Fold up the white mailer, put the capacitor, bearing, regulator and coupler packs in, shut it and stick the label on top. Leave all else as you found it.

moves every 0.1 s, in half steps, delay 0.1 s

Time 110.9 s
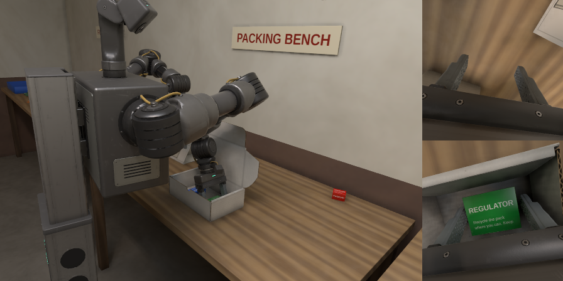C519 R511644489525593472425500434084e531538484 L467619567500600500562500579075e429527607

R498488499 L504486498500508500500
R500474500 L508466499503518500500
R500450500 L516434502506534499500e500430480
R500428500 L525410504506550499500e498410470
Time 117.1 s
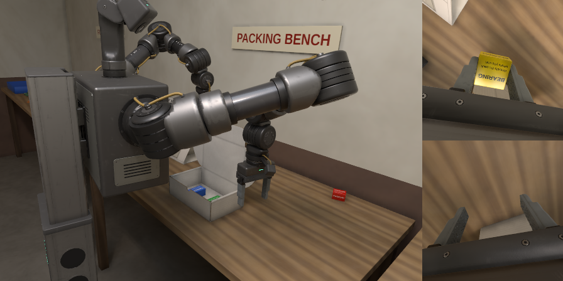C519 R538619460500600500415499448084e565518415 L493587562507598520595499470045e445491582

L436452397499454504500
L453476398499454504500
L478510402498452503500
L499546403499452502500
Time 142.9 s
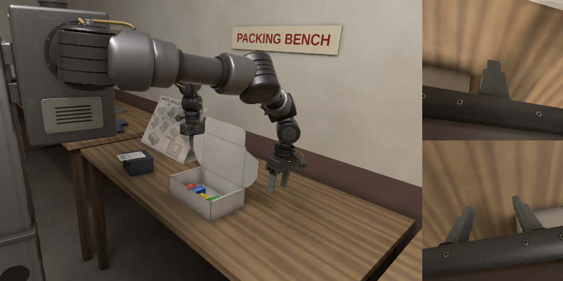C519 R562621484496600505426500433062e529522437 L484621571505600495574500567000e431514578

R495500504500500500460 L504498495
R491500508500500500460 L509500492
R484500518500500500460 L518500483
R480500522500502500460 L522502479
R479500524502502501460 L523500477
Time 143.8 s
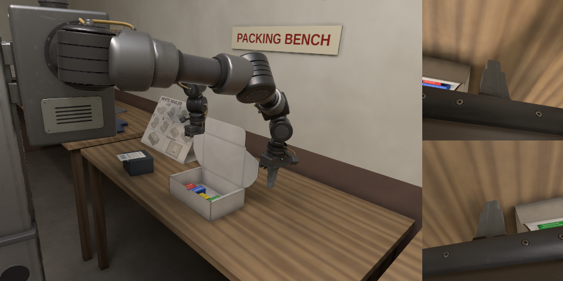C519 R557621490495600506425500434000e527522440 L490621566505600495574500567000e436515574

R486500499 L498500486
R482500494 L493500482
R478500493 L490500477
R475500490 L490500474500500500500
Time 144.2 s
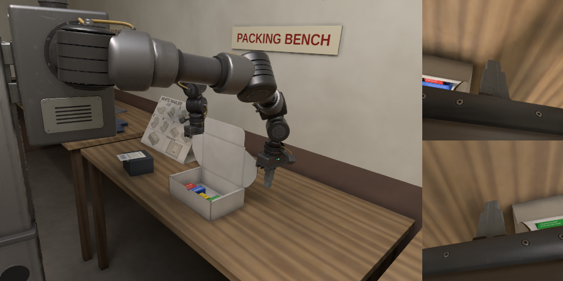C519 R554621489495600506425500434000e528521439 L489621563505600495575500567000e436515574

R472500491 L488500473
R463500492 L487500465
R456500494 L489500459
R450500499 L494500452
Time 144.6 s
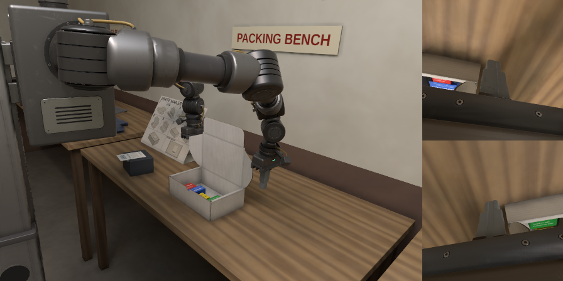C519 R548621487495600506426501433000e532519432 L486621557505600494575500566000e434515575

R451502505 L500502452e519498485
R460504512 L506504459
R472504516 L510504470
R478502516 L513502477
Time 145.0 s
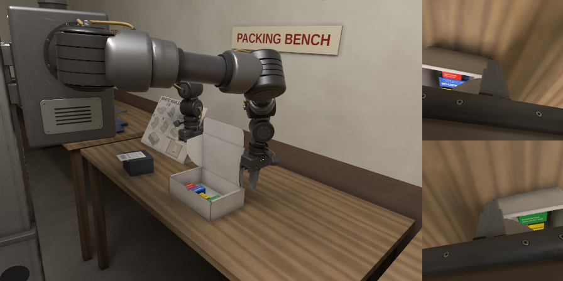C519 R541621487495600506425501434000e532520432 L485621550505600494575500566000e436515574

R480502512 L510502480
R482502507 L503502482
R482504501 L496502482
R475508493 L490506477
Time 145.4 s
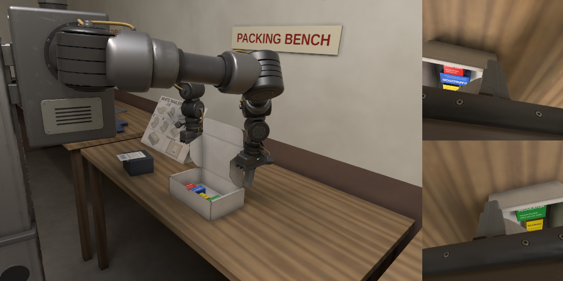C519 R537622489495600506425501434000e532520433 L487622546506600494575500566000e438516572

R468512485 L482510471
R460520477 L473518464
R454528472 L466526459
R450536469 L463536456
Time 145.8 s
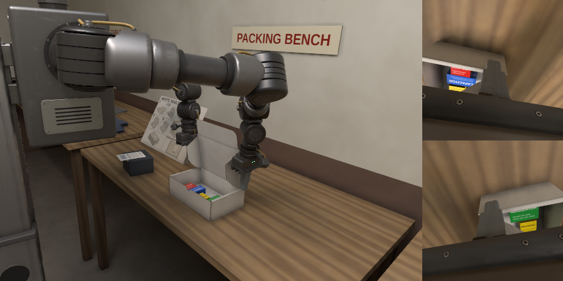C519 R533623485495600507425501434000e534521428 L483623542507600493574499567000e436518573

R450546469 L463546456e515528484
R455554473 L467554461
R462558478 L471558465
R467560484 L479560471
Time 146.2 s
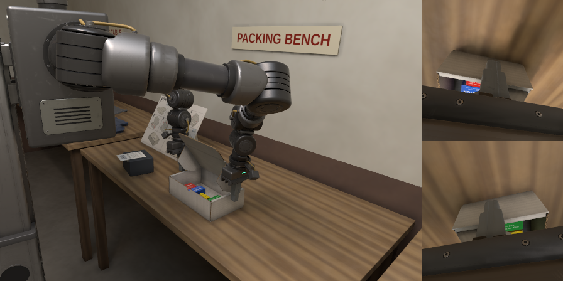C519 R524632477495600508425501434000e535529422 L473632534507600493574499567000e435526573

R475558490 L486558476
R480548497 L493546482
R486534499 L497532485
R490518503 L501516488
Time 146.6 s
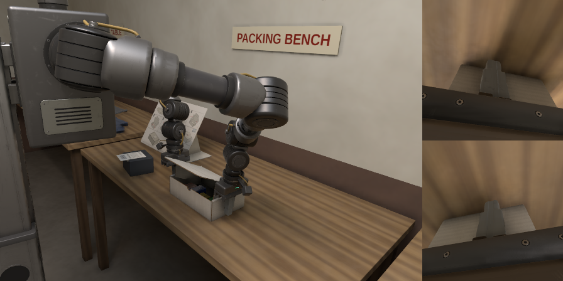C519 R520642474494600508425501434000e534534421 L470642531507600493574499567000e435532572

R491508505
L505502494
hold
R494502505
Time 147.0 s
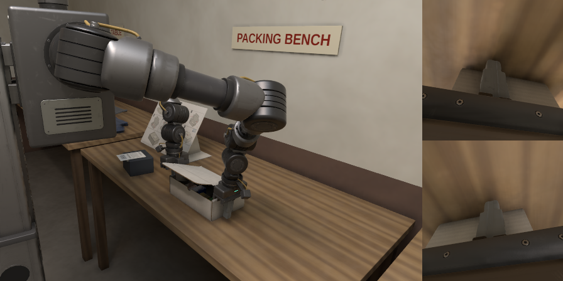C519 R520644474495600508425501434000e534536422 L469644530507600494574499567000e435534571

R496500505 L502502497
R500498500 L499500502
R511492493 L498498516
R519480485496498499500 L499492534e486498512
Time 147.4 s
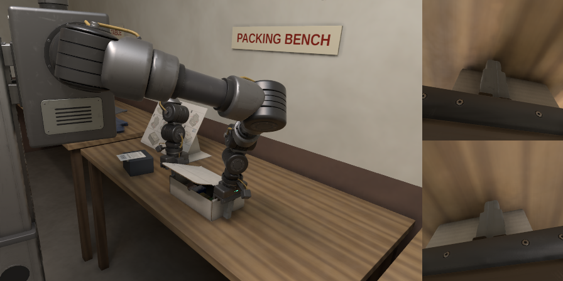C519 R520643474495600507425501434000e533536422 L469643531506600494575500567000e435534571

R522456479492500501500 L516484555e478494518
R515424481486500505500 L542474570500500500500e490480513
R506400489484500505500 L566470574e510472500
R499390494481498508500 L580468570498500499500e523472490
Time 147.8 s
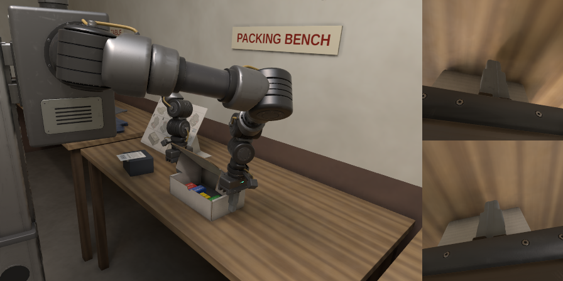C519 R524632470493600501425495434000e536529420 L475640542506600494575500566000e432532574

R490388503481498511500 L590476547497500498500e534484476
R481390511483500512500 L601484517e550496455
R471394521483500512500 L602494483498500496500e563510438
R460402532485500513500e476426554 L597500456498500496500e568516426
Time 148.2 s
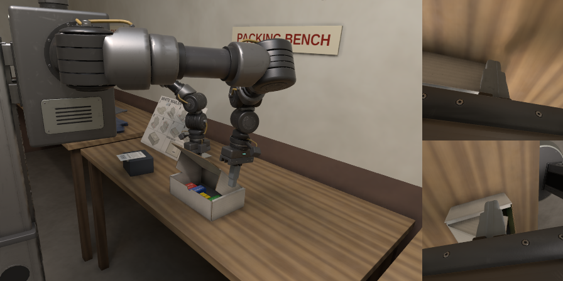C519 R520607472485598488427481435000e535510427 L496635549507599492575500566000e443529566

R448414541487500513500e469428560 L590504433498500496500e567518417
R433432547493500509500e466448557 L579506417
R421452553 L567506413498500499500
R412468555500500500500e464478556 L562506417498500499500
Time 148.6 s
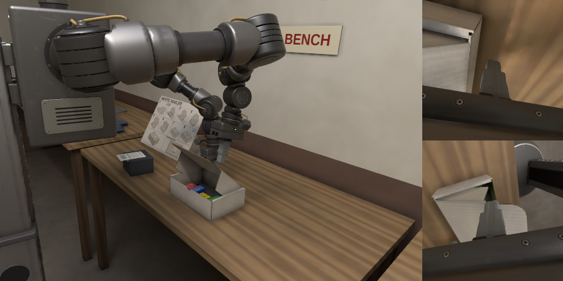C519 R508593481479596482428473436000e529499438 L513636534508599490575500566000e455533548

R410478557502500497500e455472561 L551504431
R416482553 L534504453
R434486543502500497500 L517504478
R454490530 L509500492500500497500
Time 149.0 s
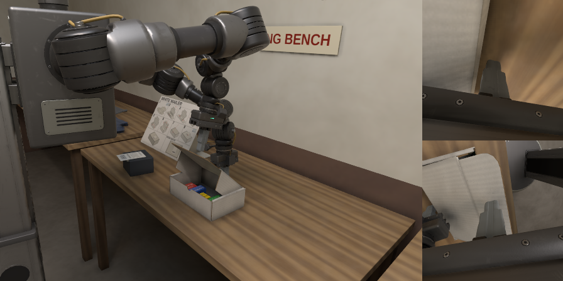C519 R493589491481597483427475436000e522495447 L520637524509599490575500566000e461536537

R476496514
R491498505502500501500
hold
hold
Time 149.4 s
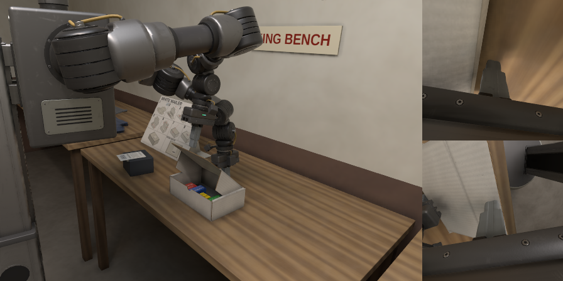C519 R488588494482597484427476436000e519495451 L521637523510599489575500566000e461536536

hold
hold
hold
R500502500
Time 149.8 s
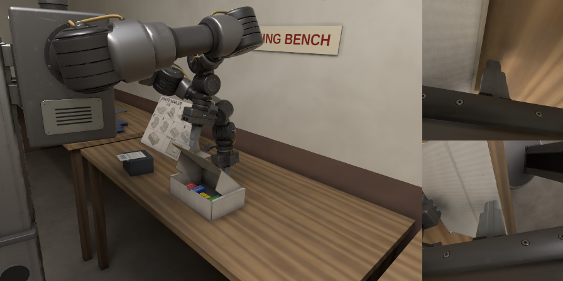C519 R488588494482597484427476436000e519495451 L521637523510599490575500566000e461536536

L500502500
hold
hold
hold
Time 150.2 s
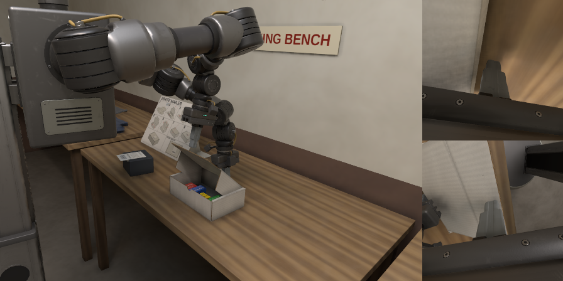C519 R488588494482597484427476436000e519495451 L521638524510599490575500566000e461536536

R497506498 L497500498
R492514494501500498500 L493500492
R485528486502500497500 L493498489
R478540480505500494500 L493498489
R474552475506500492500
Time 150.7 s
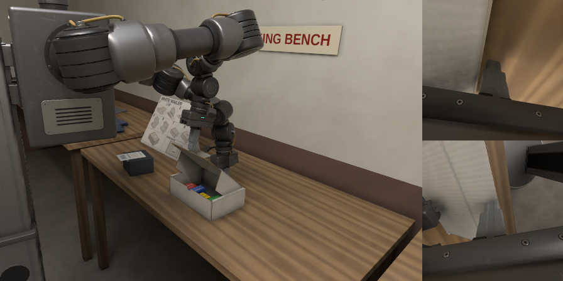C519 R486591493483597485427477435000e519498451 L520637522510599490575500566000e461536537

R472560474509500492500
R474566475509500492500
R474570478509500489500e497544510
R479570481510500487500
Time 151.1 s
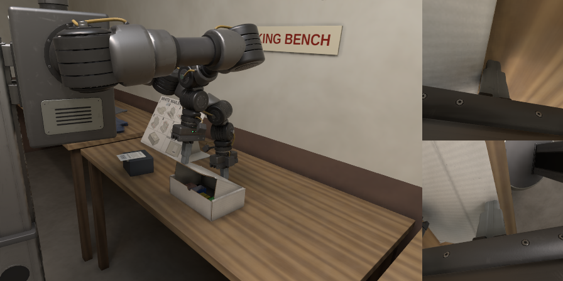C519 R481605487489599491426486434000e521508451 L520637522510599490575500566000e461536537

R481570485513500487500
R486570489513500487500
R491568493510500487500
R494562495509500489500
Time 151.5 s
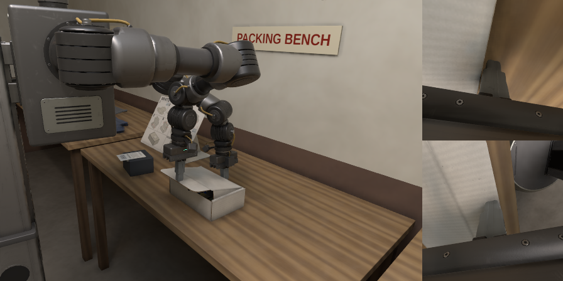C519 R477618484498600498425497434000e519516452 L519637522510599489575500566000e461536537

R497558498509500489500 L500500500
R506556505511500489500e487538507
R517554513513500487500
R527542521509500489500
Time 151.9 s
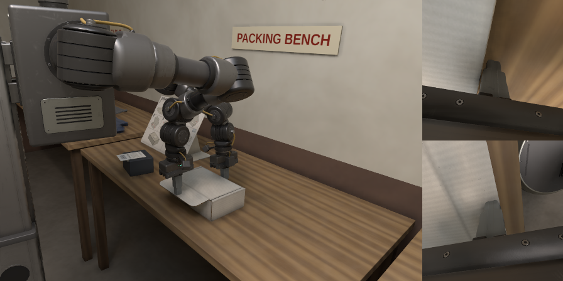C519 R477631484507600507426509434000e516527454 L520637521510599490575500566000e461536537

R532530525
R532514525
R527500521
R522484517
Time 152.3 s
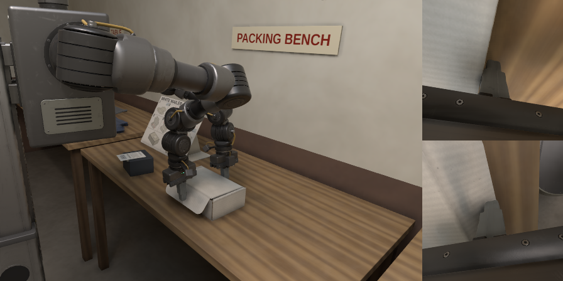C519 R481636488510599509426513434000e515530454 L520637522510599490575499567000e461536537

R516472515
R511462511
R511454509
R513446510
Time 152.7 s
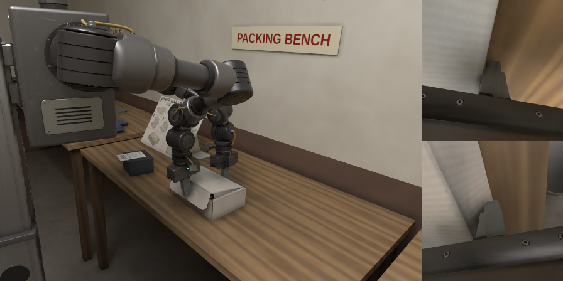C519 R484632490510599509426513434000e516527454 L520637522510599490575499566000e461536537

R516446512
R517454513
R518468516e507468498
R516484515e502478501
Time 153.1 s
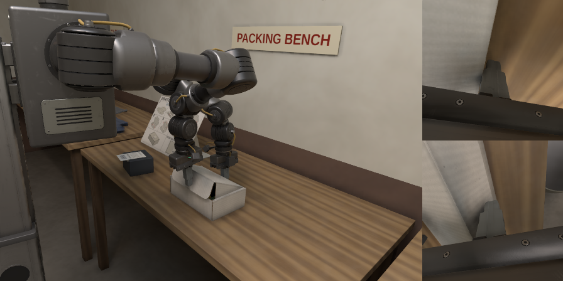C519 R486622492510599509426513434000e518518454 L520637522510599490575500566000e461536537

R514498511 L498502496500500500500
R508510506 L501508498504500495500
R502518501 L503516500510498490500
R498526496 L505520504513498487500
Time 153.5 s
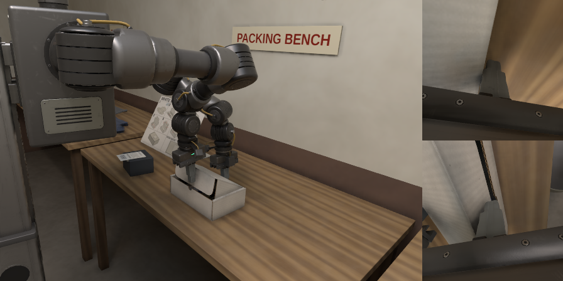C519 R488621494510599509426513434000e518517454 L520638522511599491575498567000e460536537

R495528494 L505518504514498485500
R492518491 L506514505512500484500
R489508491 L508510503512500484500
R486500489 L508508506512498484500
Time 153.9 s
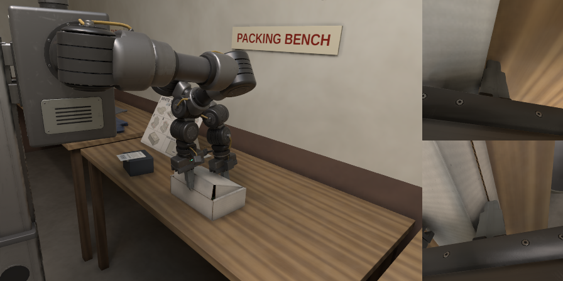C519 R487626492510599509426514434000e517522454 L522641523522598501573483566000e459537540

R484498485 L509508507513498483500
R482496484 L509510507512498484500
R482492484 L509512507511498486500
R485488486 L508514506509498489500
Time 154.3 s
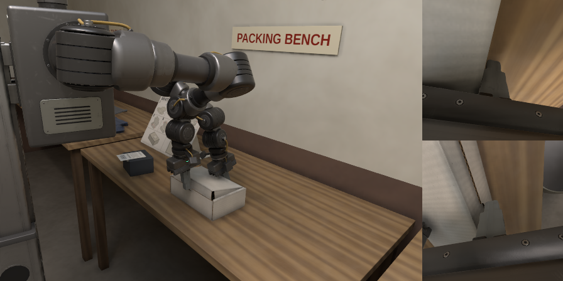C519 R483626489510599509426514434000e517522454 L523641525531595509570471565000e458538541

R489484489 L506514505506500492500
R489482491 L505514504
R491482493 L505512504502500497500
R492484494 L507506508
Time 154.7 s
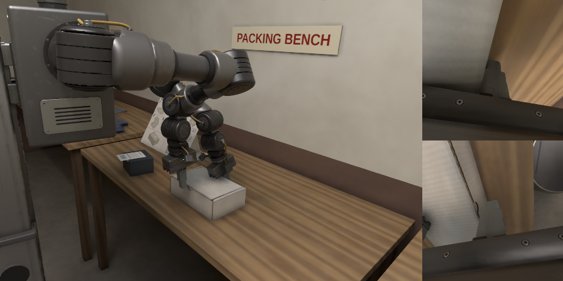C519 R480623487511599509426514434000e517520455 L524642525533593512569467564000e458539541

R495486496 L510496510504500498500
R497488498 L516478522
R498490499 L518466526501500498500
L512470520e504474508
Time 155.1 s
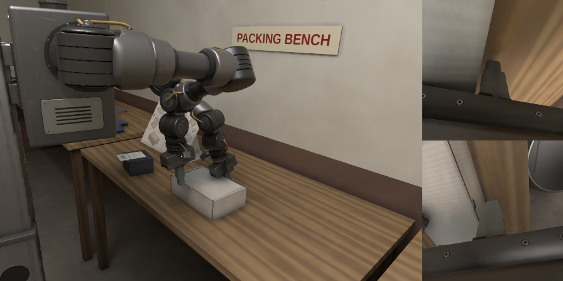C519 R479620486510599509426514434000e517518455 L525641527533593513569466564000e458538541

R498498499 L505488506
hold
hold
hold
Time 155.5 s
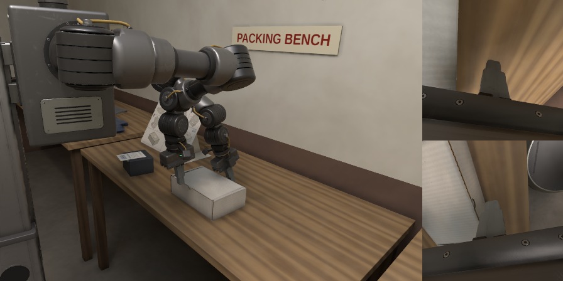C519 R479619486510599509426514434000e517518455 L527637530534593513569466564000e458535542

hold
R509500489500502500500 L497488508500500500540
R521498473499504502500e524492476 L494472518500500500540
R544496450499506504500e542486449 L486448535500500500540
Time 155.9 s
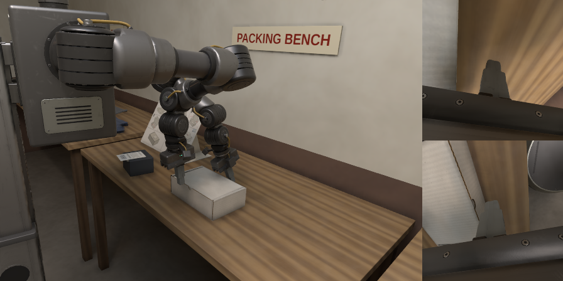C519 R480619485510599509426514434000e517518454 L527637531534593513569466564000e458535542

R562496429496508505500 L469434544498500499537
R578494409495510506500 L436428544495500494500
R583494400494510508500 L403438534492502491500
R586494395494512508500e564482365 L384442529490504490500e402450616
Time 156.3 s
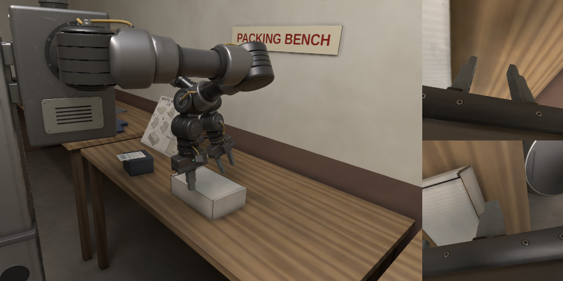C519 R492619472508600506422510438000e528515440 L520624538536593512568465565050e452524556

R586494395494512508500e553480364 L378444527489504489500e388456608
R583494403495510506500e540484367 L375444527489504489500e377460600
R572494417495508506500e528502372 L376446526489504489500e367468590
R552496439496508505500e515510405 L375448527489504489500e355472580
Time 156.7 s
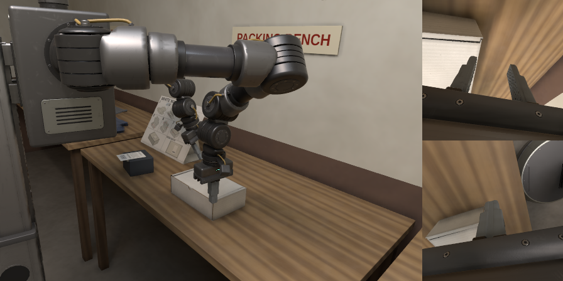C519 R509617451502600502417503444000e540512412 L496613544543590505567464565050e430515579

R532498462 L375450527487502490500
R513498483 L375458527492502491500
L372474528496504495500
L372494528502504497500
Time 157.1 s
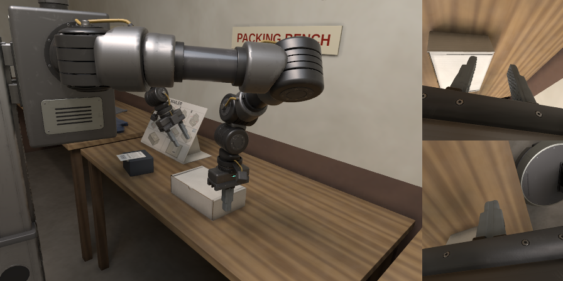C519 R517617442500600501415500447000e542513398 L471602549550587498565464567050e399511592

L372510528507504501500e347526505
L374528526514504505500e360536495
L375542527518504506500e369534482
L371552529521504509500
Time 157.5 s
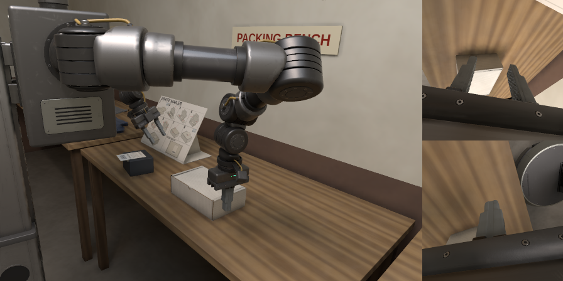C519 R517617442500600501415500447000e542513398 L445603555550586501567460563050e368515594

L372554528521504509500
R500500500 L371556526521504509500
L372554528521504509500
L381550527521504509500
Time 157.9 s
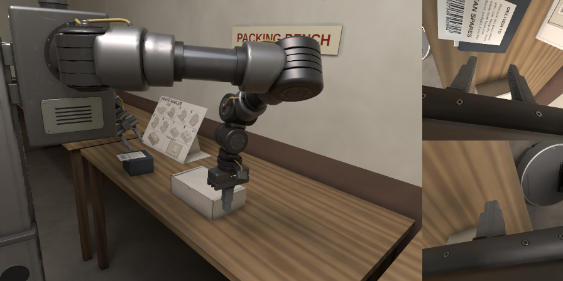C519 R517617442500600501415500447000e542513398 L416616561545588514572456554050e337520585

L396542523519504508500
L425530518516502505500
L455518513510502503500
L479508507
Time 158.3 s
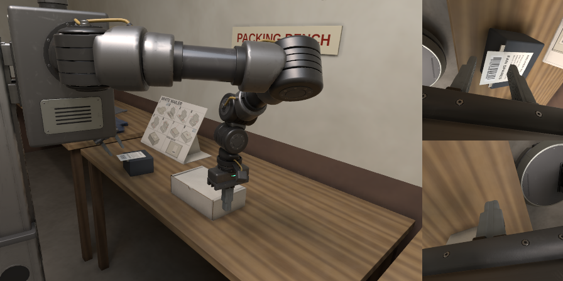C519 R517617442500600501415500447000e542513398 L396623565540588524575453547050e329519581

hold
hold
hold
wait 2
L502500497
